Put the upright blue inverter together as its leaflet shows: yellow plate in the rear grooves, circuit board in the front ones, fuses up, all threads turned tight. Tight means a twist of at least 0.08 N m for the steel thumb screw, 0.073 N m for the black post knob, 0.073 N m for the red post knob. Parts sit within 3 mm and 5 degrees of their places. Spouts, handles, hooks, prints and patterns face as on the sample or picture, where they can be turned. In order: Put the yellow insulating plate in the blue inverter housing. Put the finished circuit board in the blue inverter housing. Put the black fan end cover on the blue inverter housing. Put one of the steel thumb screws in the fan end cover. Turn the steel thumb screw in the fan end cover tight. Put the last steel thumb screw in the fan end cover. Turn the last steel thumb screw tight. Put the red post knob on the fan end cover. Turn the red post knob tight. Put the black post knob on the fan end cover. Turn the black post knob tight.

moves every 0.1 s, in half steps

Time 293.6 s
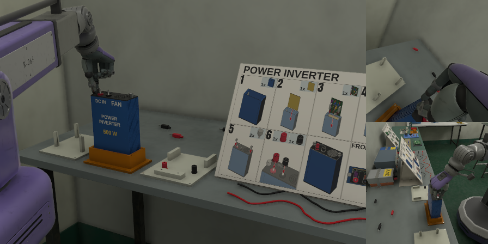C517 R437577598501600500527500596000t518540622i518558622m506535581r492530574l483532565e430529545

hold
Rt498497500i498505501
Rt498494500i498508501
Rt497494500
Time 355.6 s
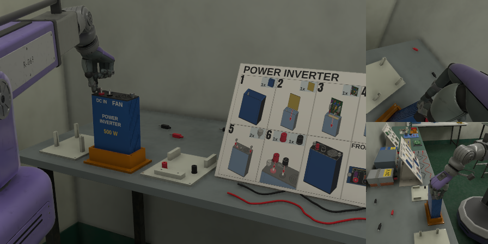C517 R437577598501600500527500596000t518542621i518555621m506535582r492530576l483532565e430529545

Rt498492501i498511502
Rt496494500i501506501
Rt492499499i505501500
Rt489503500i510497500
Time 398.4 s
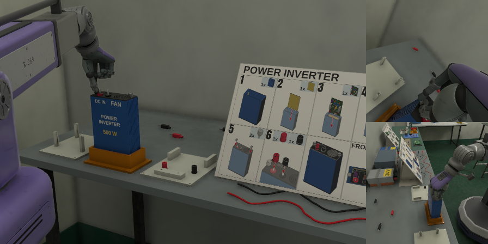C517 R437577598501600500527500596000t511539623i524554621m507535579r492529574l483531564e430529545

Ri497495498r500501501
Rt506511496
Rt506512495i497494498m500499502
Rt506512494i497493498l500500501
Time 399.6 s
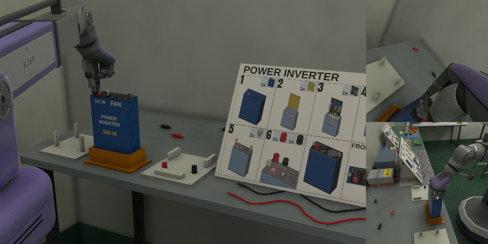C517 R437577598501600500527500596000t517536622i515564623m507534582r492530575l483531565e430529545

Rt491500500i507500501
Rt489504500i511496500
Rt490506500i510495499
Rt494507499i503493499
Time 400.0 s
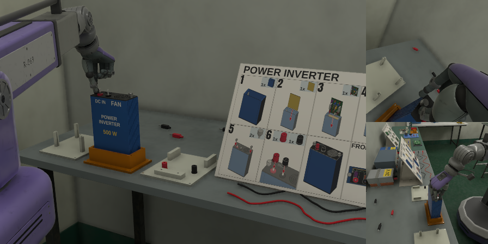C517 R437577598501600500527500596000t510536623i526562623m506535582r492530576l483531565e430529545

Rt500511498i497491498
Rt504515496i494488497
Rt507512497i496492498
hold
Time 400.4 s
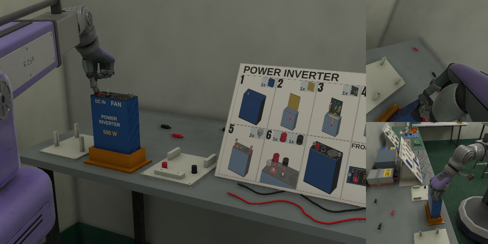C517 R437577598501600500527500596000t511538624i523555621m506536582r492530576l483531565e430529545

Rt506512496i498495498
Rt506512495
Rt506513495i497494498
Rt506513494i497493498
Rt505513494i497493498
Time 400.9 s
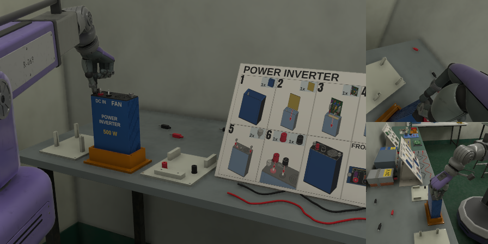C517 R437577598501600500527500596000t517540623i520554621m507535582r492530576l483531565e430529545

hold
hold
Rt498496501i498508502
Rt498493500i498510502
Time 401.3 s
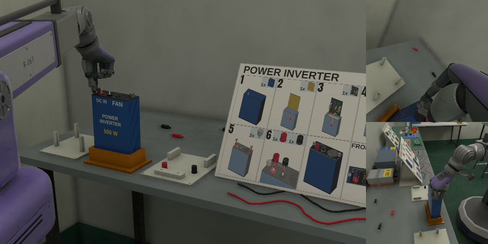C517 R437577598501600500527500596000t518542621i518554621m507535582r492530576l483531565e430529545

Rt498492500i498512502
Rt496494500i500506501
Rt493498500i505501500
Rt489503500i509497500
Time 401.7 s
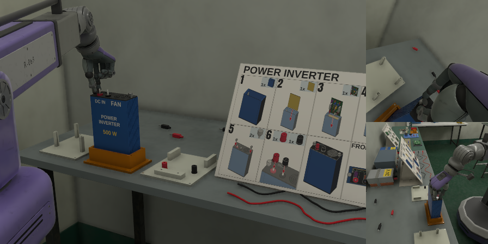C517 R437577598501600500527500596001t514534622i518565623m507534582r492530576l483531565e431529545

Rt489506500i510495499
Rt492507500i506495499
Rt498509499i500492499
Rt503514497i495489498
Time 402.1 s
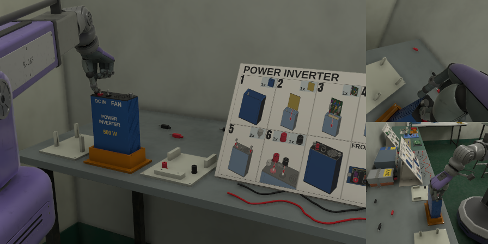C517 R437577598501600500527500596000t509537624i527559622m506536583r492530576l483531565e430529545

Rt506516495i495488496
Rt506512497i496494498
Rt506511496
hold
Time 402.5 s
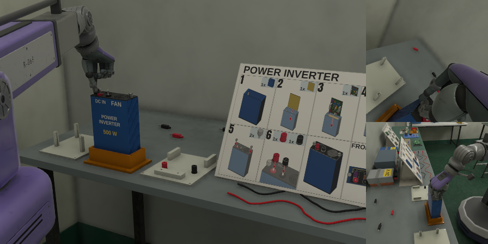C517 R437577598501600500527500596000t513539623i522555621m506536582r492530576l483531565e430529545

Rt506512495i498494498
Rt505513494i497493497
Rt504512494
Ri498493497
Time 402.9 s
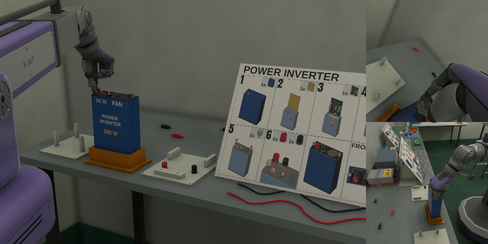C517 R437577598501600500527500596000t518542621i519554620m507535582r492530576l483531565e430529545

Rt502510495i499494498
hold
Rt498494501i498509502
Rt498491501i498512502
Rt497492501
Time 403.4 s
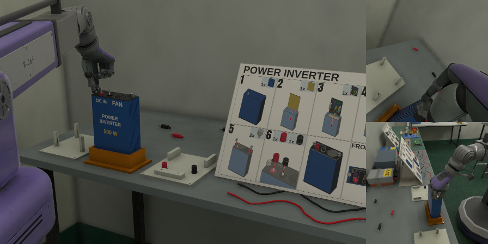C517 R437577598501600500527500596000t518538622i516561622m507534582r492530576l483531565e430529545

Rt494496500i503504501
Rt490501500i508499501
Rt488504500i510496500
Rt491506500i508494499
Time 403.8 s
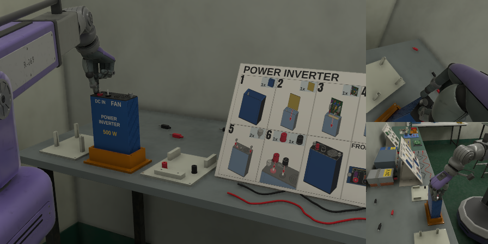C517 R437577598501600500527500596000t511536622i524564623m507534582r492530576l483531565e430529545

Rt495508499i502493498
Rt501512498i497490498
Rt505515496i495488497
Rt506512497i496493498
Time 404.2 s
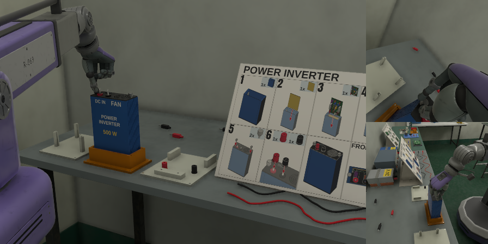C517 R437577598501600500527500596000t511538624i524555621m506536583r492530576l483531565e430529545

Rt506511496
Rt506512496
Rt506512495i498495498
Rt506513495i497494498
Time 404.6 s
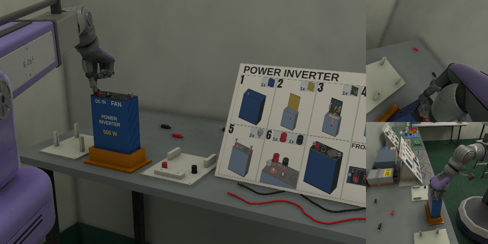C517 R437577598501600500527500596000t513539623i522555621m507536582r492530576l483531565e430529545

Rt506513494i497493497
Ri497493497
hold
Rt501510495
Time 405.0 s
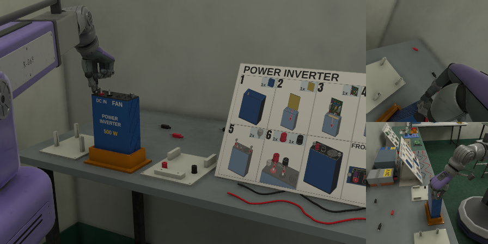C517 R437577598501600500527500596000t519543621i518554620m506535582r492530576l483531565e430529545

Rt497495501i498508502
Rt498492501i498511503
Rt498492501i498511502
Rt495495500i501505501
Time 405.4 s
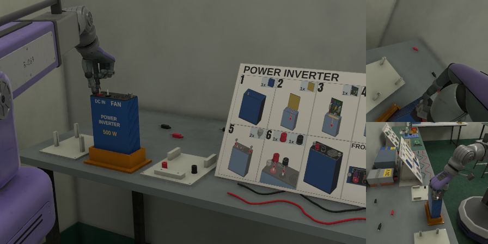C517 R437577598501600500527500596000t517536622i516564623m507534582r492530576l483531565e431529545

Rt491499500i506500501
Rt489503500i510497500
Rt490506500i510495499
Rt493507499i505494499
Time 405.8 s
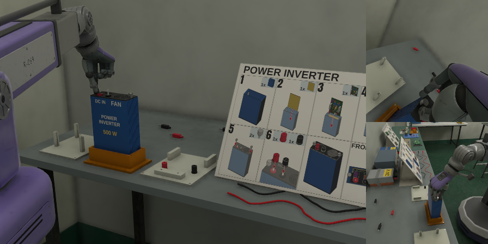C517 R437577598501600500527500596000t510536623i526562623m506535582r492530576l483531565e430529545

Rt499510498i499491498
Rt504515496i495488497
Rt506516495i495488496
Rt506511497i497495498
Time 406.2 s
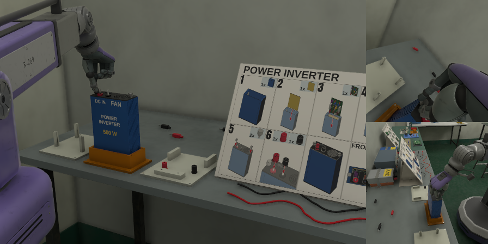C517 R437577598501600500527500596000t511539623i524554621m506536582r492530576l483531565e430529545

Rt506511496i497495498
hold
Rt506512495i497494498
Rt505512495i497493498
